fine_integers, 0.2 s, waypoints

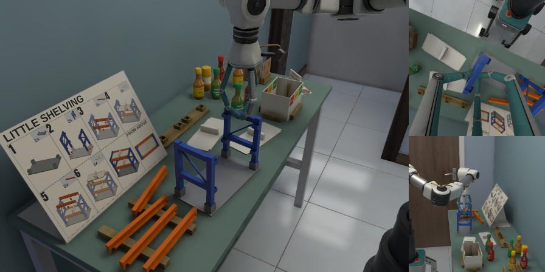R 466 -144 163, -1 -1 -100, 12 99 -1, 7, tips 0 -16 199, 6 4 197, -5 4 197. Base. Camera 125 614 636, 43 -72 -55, -86 -51 0
46560,-14432,16278,-1953,-31300,117,673,0,-1589,19859,559,413,19663,-483,429,19674,0,0,0

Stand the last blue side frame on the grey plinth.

46541,-14422,16138,-1944,-31288,123,1501,0,-2094,19874,1016,695,19691,-920,713,19692,-6,-88,1
